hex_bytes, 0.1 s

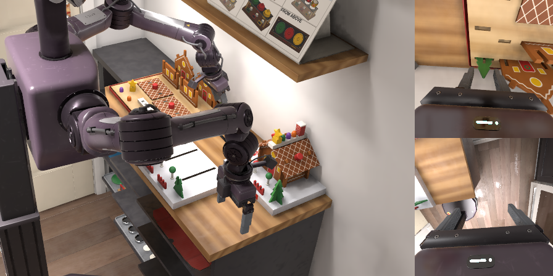R 121 978 1015, 0 100 0, 45 0 -89, 110. L 113 1087 1705, 28 94 18, -52 0 85, 45. Base. Camera 1169, 3 59 80, 100 -6 0

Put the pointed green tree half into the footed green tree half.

8008008008008008000007F980685F80080080097F800800800
